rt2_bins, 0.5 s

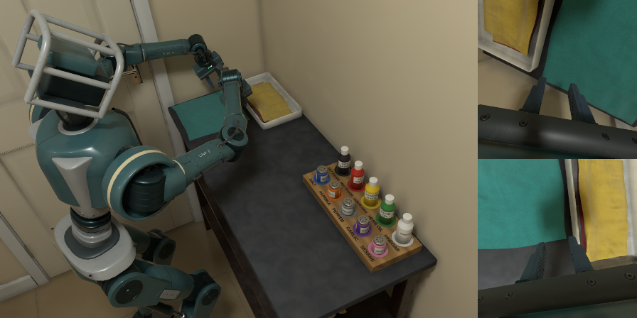R 620 95 889, 34 30 -89, 93 -24 27, 36. L 668 281 896, 31 4 -95, -93 23 -29, 36. Base. Camera -214 -956 1897, 44 58 -69, 73 -68 -11

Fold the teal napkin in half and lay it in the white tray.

0 107 157 120 140 151 115 154 118 152 118 140 153 116 153 128 128 128
